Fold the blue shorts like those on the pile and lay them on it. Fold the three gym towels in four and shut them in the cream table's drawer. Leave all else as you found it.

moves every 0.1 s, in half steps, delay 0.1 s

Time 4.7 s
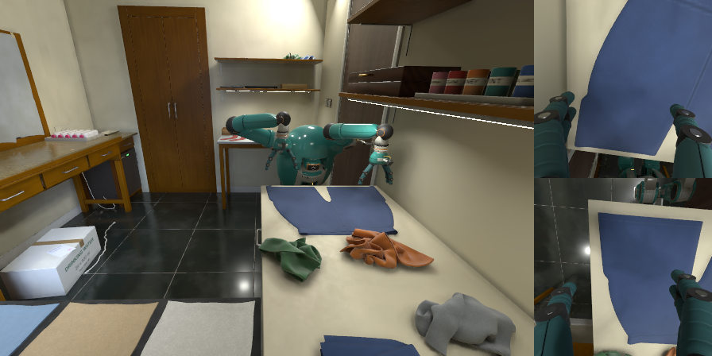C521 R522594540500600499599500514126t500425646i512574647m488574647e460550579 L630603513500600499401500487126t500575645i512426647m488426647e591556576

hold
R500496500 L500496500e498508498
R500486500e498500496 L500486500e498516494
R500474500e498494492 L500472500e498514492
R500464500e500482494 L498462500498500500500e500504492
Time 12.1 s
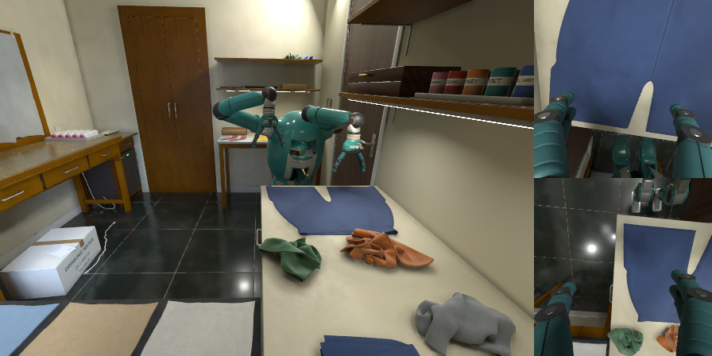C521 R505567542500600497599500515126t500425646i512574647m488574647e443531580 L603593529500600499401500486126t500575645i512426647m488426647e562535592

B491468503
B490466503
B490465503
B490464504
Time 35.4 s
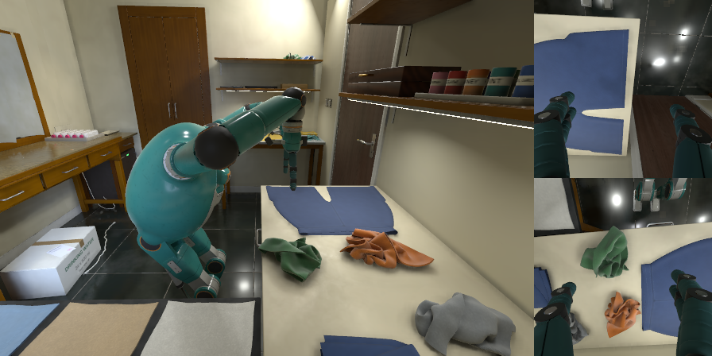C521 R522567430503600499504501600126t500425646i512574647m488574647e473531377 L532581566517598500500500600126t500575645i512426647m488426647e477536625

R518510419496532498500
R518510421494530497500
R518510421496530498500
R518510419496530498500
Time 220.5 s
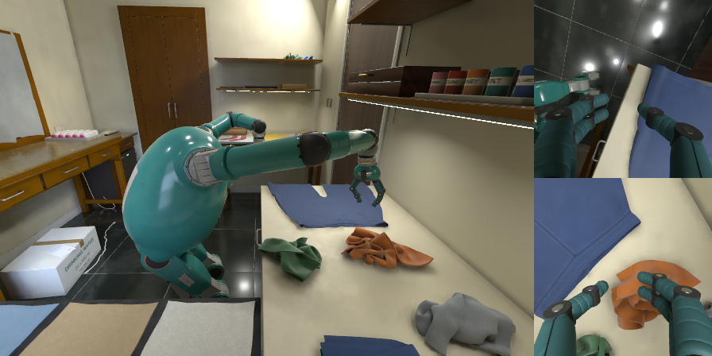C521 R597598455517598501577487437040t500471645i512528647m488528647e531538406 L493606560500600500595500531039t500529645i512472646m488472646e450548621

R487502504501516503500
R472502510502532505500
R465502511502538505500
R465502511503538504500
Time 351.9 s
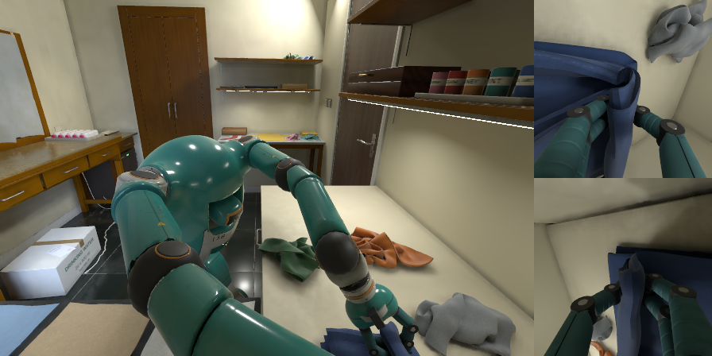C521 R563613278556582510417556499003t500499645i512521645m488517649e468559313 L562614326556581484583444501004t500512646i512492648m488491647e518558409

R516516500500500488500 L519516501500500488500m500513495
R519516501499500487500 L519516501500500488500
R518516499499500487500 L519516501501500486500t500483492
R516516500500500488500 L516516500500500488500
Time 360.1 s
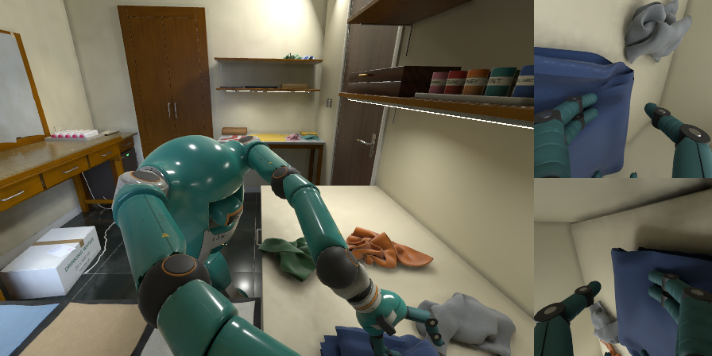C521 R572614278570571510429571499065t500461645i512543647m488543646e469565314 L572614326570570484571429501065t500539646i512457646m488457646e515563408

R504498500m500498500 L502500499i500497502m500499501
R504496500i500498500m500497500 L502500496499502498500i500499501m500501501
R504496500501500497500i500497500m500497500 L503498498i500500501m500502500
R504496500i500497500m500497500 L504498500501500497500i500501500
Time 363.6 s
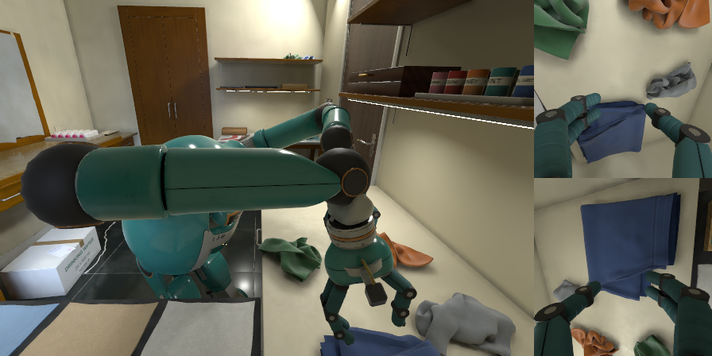C521 R540580315529595490405530500061t500461645i512538647m488539647e448526312 L554583375524595480596474491060t500539646i512462647m488462646e554524460

R500500500
B499500501
B495500508
B489500522
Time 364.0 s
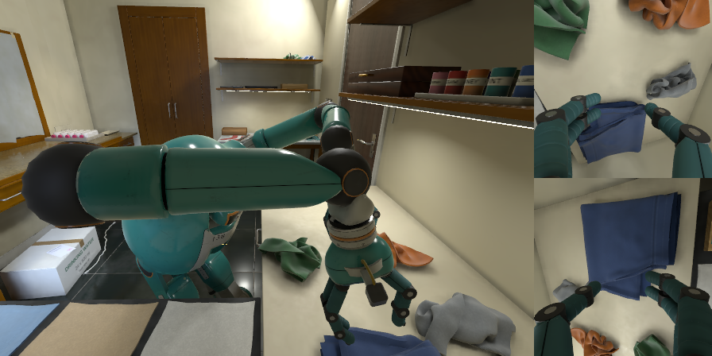C521 R540581315529595490404530500061t500461645i512538647m488539647e448526312 L554583375524595481596474491060t500539646i512462647m488462646e553523460

B481500538
B474499552
B469499562
B466499568
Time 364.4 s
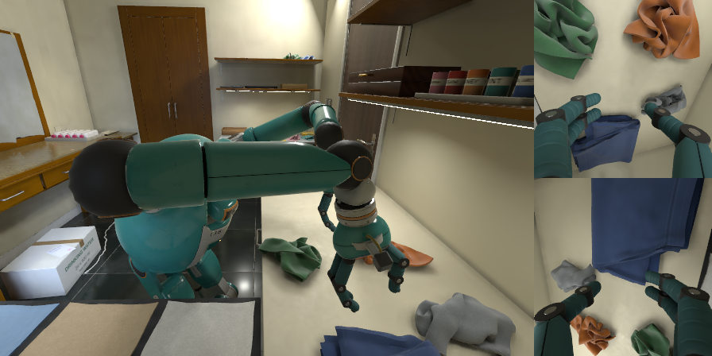C521 R547581333530595494405529488061t500461645i512538647m488539647e455526318 L554583395526595484596474503060t500539646i512462647m488462646e544523475

B465498569
B465498568
B469499562
B474499553
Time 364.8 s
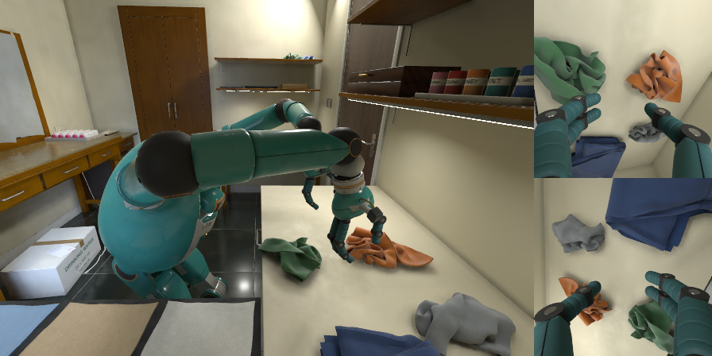C521 R554580365531595500410529469061t500461645i512538647m488539647e467526330 L547583426529595489594474523060t500539646i512462647m488462646e522523503

B481499540
B488500525
hold
hold
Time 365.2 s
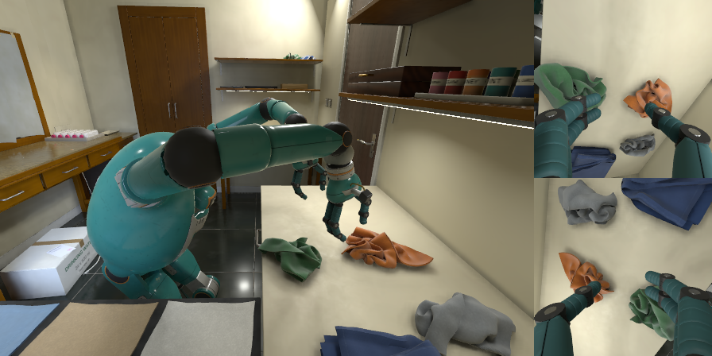C521 R554580381531595504414530459061t500461645i512538647m488539647e473526339 L541583442530595492591474533060t500539646i512462647m488462646e505523518

hold
hold
hold
hold
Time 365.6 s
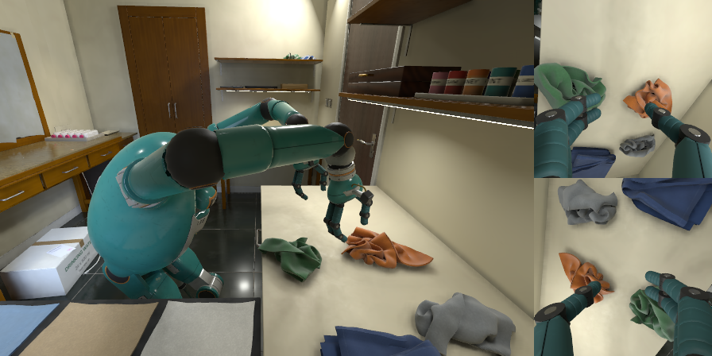C521 R555581381531595504414530459061t500461645i512538647m488539647e473526339 L542583441530595493591474533060t500539646i512462647m488462646e505523518

hold
Rt500499500i500501500 L500502500498498502500t500499500i500501500m500501501
R492502503500504502500t500495500i500505500m500504500 L500506504495488508500t500491500i500509500m500509501
R484506503500508504500 L503510510489476515500t500488500i500512500m500512500
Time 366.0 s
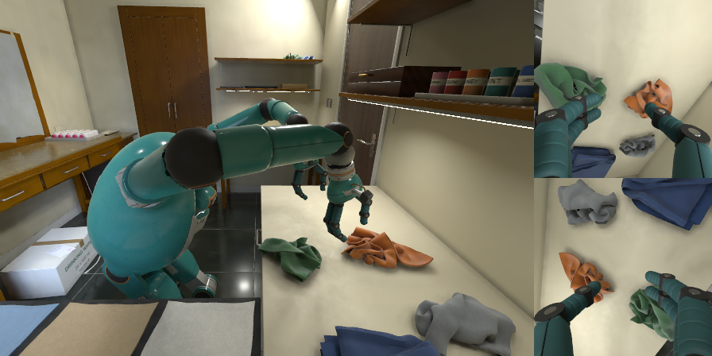C521 R555581381531595504413530460061t500460645i512539647m488539647e473526339 L542583441529595492591475534059t500538646i512462647m488462647e505523518

R482506503500508506500 L503512512487472517500t500487500i500512500m500512500
R484506505500508506500 L503514512488472519500t500495499i500503499m500504499
R482506505500508506500 L503514512486472519500t500486496i500510498m500511498
R482508505500508506500 L503514514486470519500t500496499i500503500m500503500
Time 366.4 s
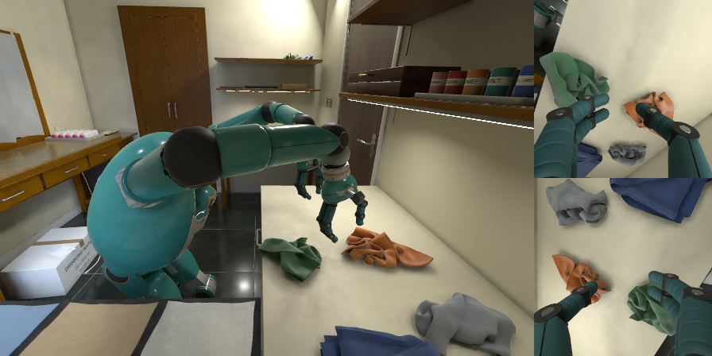C521 R551582382527596502410526465069t500456645i512543647m488542647e473525339 L542586444517598488584492554035t500526646i512473646m488473647e506526521

R484506505500510506500 L501512512488470519500t500487496i500510498m500509498
R482506505500510506500 L501514512488472519500t500504502i500500501m500499501e501510516
R482508503500508506500 L503514512486472519500t500505502
R482506503502508506500 L503514512485472517500
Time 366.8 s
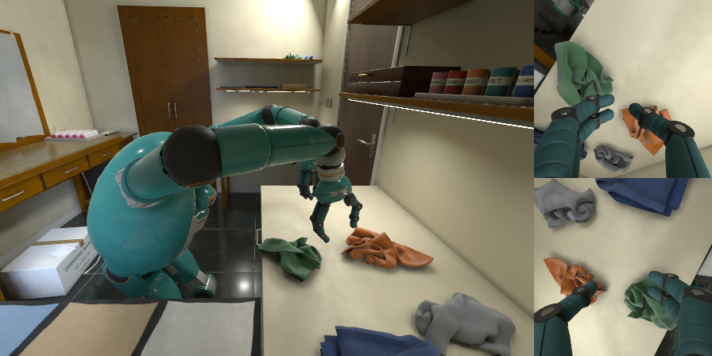C521 R547583383523597501407523472069t500456645i512543647m488542647e472525339 L542589446507598481570509571022t500519644i512480646m488479646e507530525

R482508505502508506500 L503516512488470519500
R484506505500508506500 L501514512488470519500
R484506503500508506500 L501514512486472519500
R482506503500508506500 L501514512488472519500
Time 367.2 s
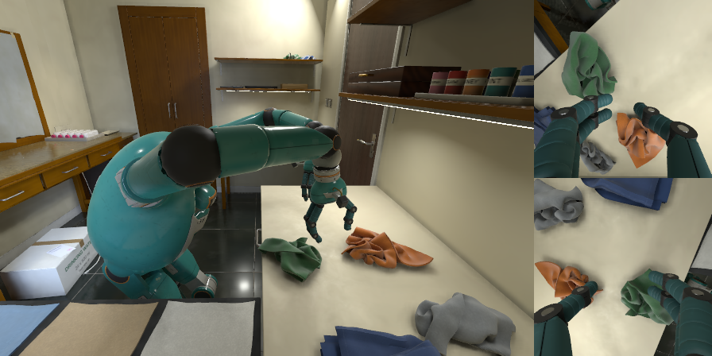C521 R544585384520598501405519477069t500456645i512543647m488542647e472525339 L543591448499596473553524582029t500523646i512478647m488477647e507534530

R484506503500508504500 L500516504493470519500
R488504505500506504500 L500518496498470520500
R490504503500504504500 L502520494502470522500e509508487
R490504505500504504500 L502522494502470522500e507506485
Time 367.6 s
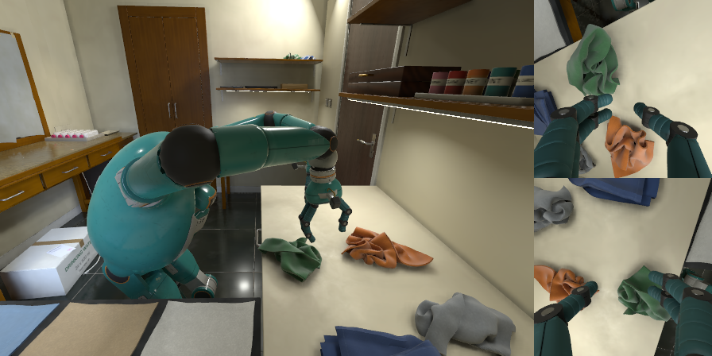C521 R540586385516599500403516483069t500456645i512543647m488542647e472525339 L543595449490593466526536590029t500524646i512478647m488477647e508538533

R490504505500504504500 L499520492502470520500e505508490
R490504505500504504500 L500520494502470520500e505510492
R490504503500504506500 L502520494502470522500
R490504503500504506500 L499520492502470522500
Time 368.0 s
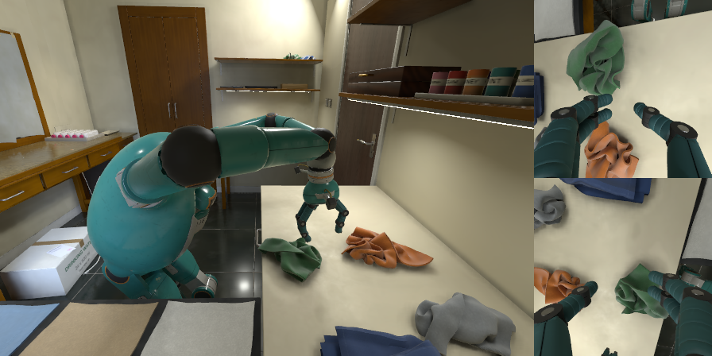C521 R538587386513599500402513486069t500456645i512543647m488542647e472525339 L543600447483592464499536593029t500524646i512478647m488477647e509539530

R490504505500504504500 L500520494502470520500
R490504505500504504500 L502520494502470520500
R490504505500504504500 L500520494502470522500
R490504503500504504500 L500520494502470522500
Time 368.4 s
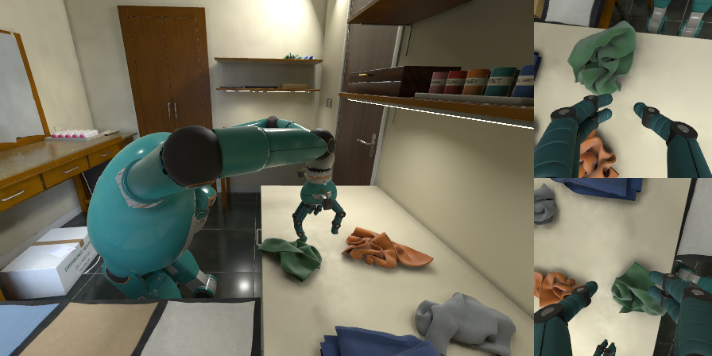C521 R536588387509600500401509489069t500456645i512543647m488542647e472525339 L543604446477589461472533590029t500524646i512478647m488477647e511543528

R490504503500504504500e500492504 L500520494500468520500e504508498
R490504503500504504500 L500520494502468520500
R490504505500504504500 L500520494502470522500
R490506505500504506500 L500522494502470522500
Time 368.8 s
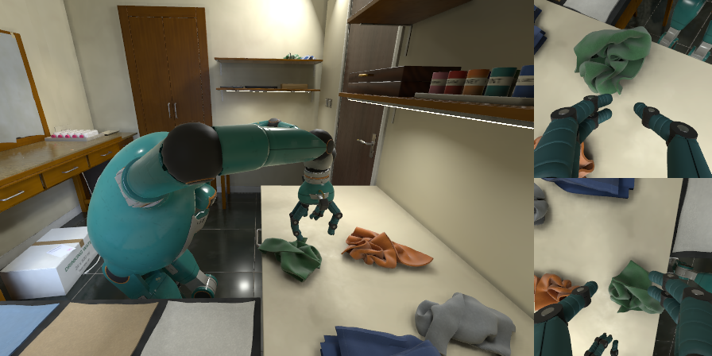C521 R533589388507600500401507492069t500456645i512543647m488542647e472524340 L542608444472585456447525581029t500524646i512478647m488477647e511545527

R490504505500504504500 L500520494502470520500
R488504503500504504500 L500520494502470520500
R488504503500504504500 L500520494500470522500
R490504503500504504500 L500522494502470522500
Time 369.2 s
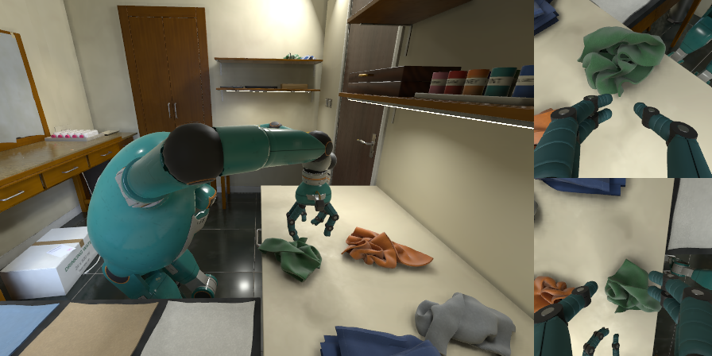C521 R531590388503600500400503495069t500456645i512543647m488542647e473524340 L542613443470581450427514567029t500524646i512478647m488477647e512549527

R490504505500504504500 L500522494502470522500e501526508
R490504505500504504500 L500518494502472520500
L500512498501482512500
L500502498
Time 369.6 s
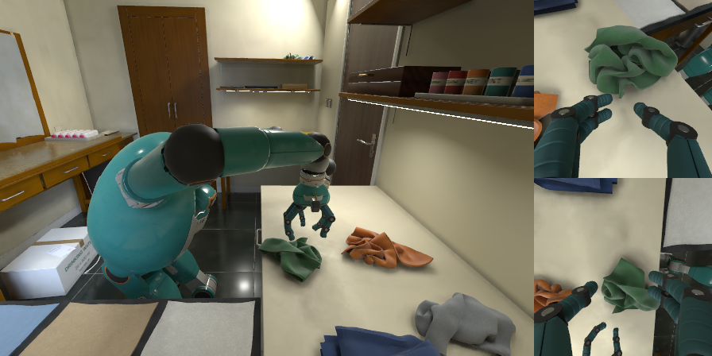C521 R529591389500600500400500498069t500456645i512543647m488542647e473525340 L542617441468577444413500550029t500524646i512478647m488477647e512554528

hold
hold
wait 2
R500502498
hold
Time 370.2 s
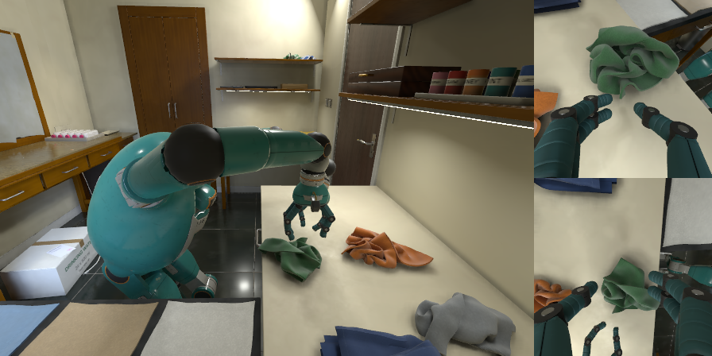C521 R529591389500600500400500498069t500456645i512543647m488542647e473525340 L542617441469577444413500549029t500524646i512478647m488477647e512554528

hold
hold
L497512490
L492522481
L490528477
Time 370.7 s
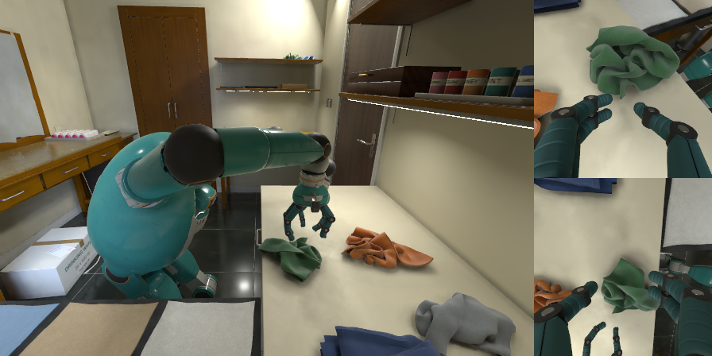C521 R529591389500600500400500498069t500456645i512543647m488542647e473525340 L542617441469577444413500549029t500524646i512478647m488477647e512555528

L490526477
L490526477
L490526479
L490526479
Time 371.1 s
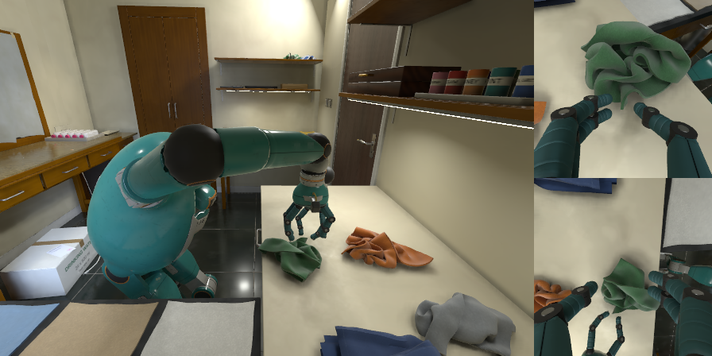C521 R529591389500600500400500498069t500456645i512543647m488542647e473525340 L540624435468577444413500549029t500524646i512478647m488477647e513558524

L490524479
L493514487
L498506496
hold
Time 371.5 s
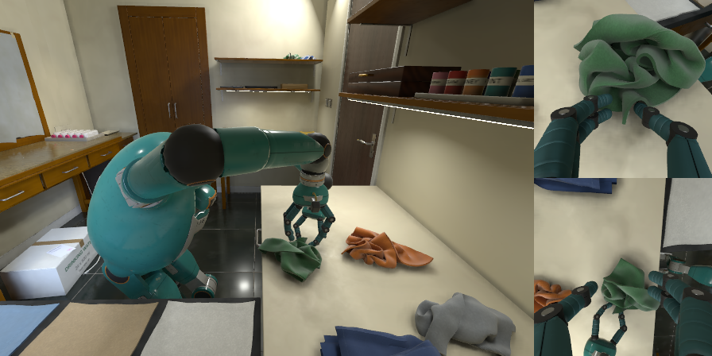C521 R529591389500600500400500498069t500456645i512543647m488542647e473525340 L538628431468577444413500549029t500524646i512478647m488477647e514561522

hold
L500500500
hold
Lt500495500i500505500m500505500
hold
Lt500494500i500505500m500505500
Lt500495500i500505500m500505500
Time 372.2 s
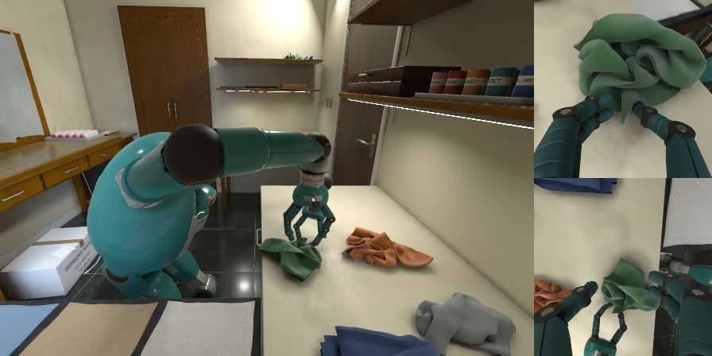C521 R529591389500600500400500498069t500456645i512543647m488542647e473525340 L538629431469577444413500549023t500520646i512481647m488480647e514561522

Lt500495500i500505500m500505500
Lt500495500i500505500m500505500
Lt500495500i500505500m500506500
Lt500495500i500505500m500506500
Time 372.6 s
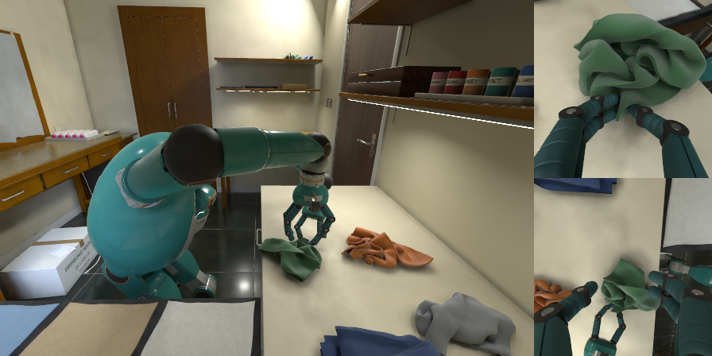C521 R529591389500600500400500498069t500456645i512543647m488542647e473525340 L538629431469577444413500549013t500515646i512485647m488485647e514561522

Lt500494500i500505500m500506500
Lt500494500i500505500m500506500
Lt500494500i500506500m500506500
Lt500494499i500506499m500507499
